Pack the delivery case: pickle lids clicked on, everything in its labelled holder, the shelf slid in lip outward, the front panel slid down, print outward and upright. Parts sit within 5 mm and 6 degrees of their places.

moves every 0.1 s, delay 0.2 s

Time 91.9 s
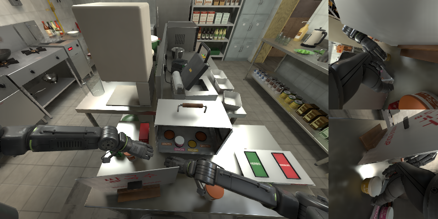C544 R513650308503587550400500506069t512498605i517580605m503580606r489581602l477579590e601602256 L473632315508593537406495534050t512492605i518430606m503430606r489430602l477428592e386557284

R501514502
hold
hold
Rt500502500i500497500m500498500r500498500l499497501
Rt500508500i500492500m500492500r500492500l500491502
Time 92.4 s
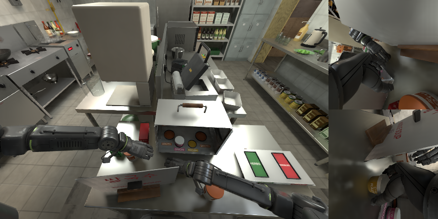C544 R513656310503587550400500506069t512498605i517580605m503580606r489581602l477579590e600603256 L473632315508593537406495534050t512492605i518430606m503430606r489430602l477428592e386557284

Rt500511500i500488500m500488500r500488500l500488501
Rt500511500i500488500m500488500r500488500l500490500
Rt500511500i500488500m500488500r500488500
Rt500506500i500495500m500498500r500495500l499500499
Rt500501500i500499500r500495500l499499500
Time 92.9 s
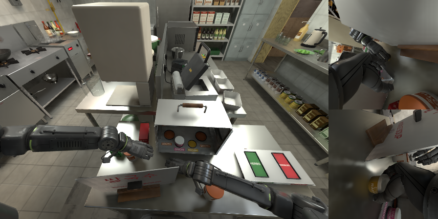C544 R513656310503587550400500506047t512508605i517567605m503568606r489569602l478565592e600603256 L473632315508593537406495534050t512492605i518430606m503430606r489430602l477428592e386557284

Rt500507499i500498499m500499499
Rt501512499i500495499m500496499r501498500
Rt501514499i500494499m500496499
Rt500514498i500491499m500494499r501498499l500499500
Rr500497499l500498500
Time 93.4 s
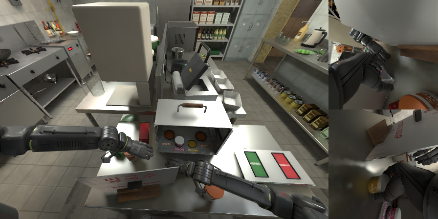C544 R513656310503587550400500506044t513510604i517566605m503567606r489564603l477563592e600603256 L473632315508593537406495534050t512492605i518430606m503430606r489430602l477428592e386557284

Rm500494499
Rr500498500
hold
hold
R500488500
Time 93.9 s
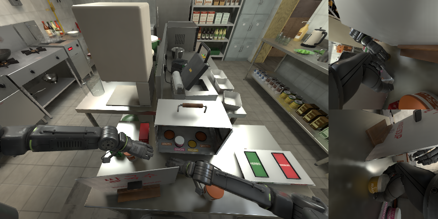C544 R513656310503587550400500506043t513510604i518565605m503566605r489564602l477561592e600603256 L473632315508593537406495534050t512492605i518430606m503430606r489430602l477428592e386557284

R502477501500502501500
R510470507500507501500
R520469514500514500500
R532473523500521500500
R539479531500527500500e508494497
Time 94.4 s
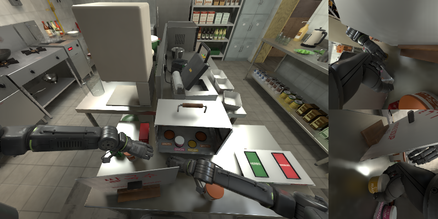C544 R514649311505587550400500510043t513510604i518565605m503566605r489564602l477561592e602601256 L473632315508593537406495534050t512492605i518430606m503430606r489430602l477428592e386557284

R542489540500531500500
R541498546500533500500
R536507550500531500500
R530513550501528500500
R524515544501523499500
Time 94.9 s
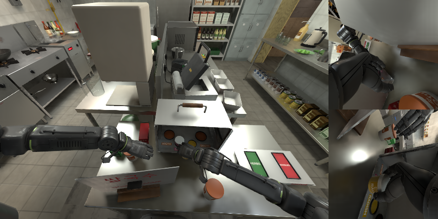C544 R530644326523587544411500546043t513510604i518565605m503566605r489564602l477561592e602601256 L473632315508593537406495534050t512492605i518430606m503430606r489430602l477428592e386557284

R519513536501517499500
R516510527
R514507521500505500500
R510504513t499513499
hold
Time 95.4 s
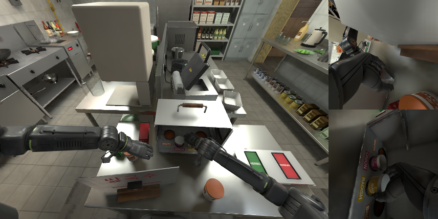C544 R539649341534587537426500568043t513510604i518565605m503566605r489564602l477561592e597604260 L473632315508593537406495534050t512492605i518430606m503430606r489430602l477428592e386557284

hold
hold
hold
R500501499
R500503500500500501500
R499505500500500502500
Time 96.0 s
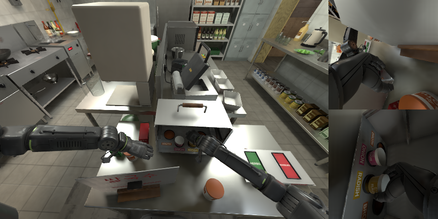C544 R541650344534587536427500569043t512510604i518565605m503566605r489564602l477561592e597604261 L473632315508593537406495534050t512492605i518430606m503430606r489430602l477428592e386557284

R499506500
R500507499500500502500
R500507499
R500507499
R500506499
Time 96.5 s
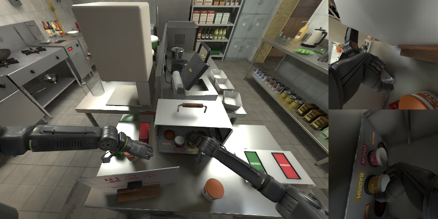C544 R541652344532588536427499569043t512510604i518565605m503566605r489564602l477561592e596605260 L473632315508593537406495534050t512492605i518430606m503430606r489430602l477428592e386557284

hold
hold
hold
Rt501508499i500495499m500497499
Rt500501500i500499500m500499500r500499500
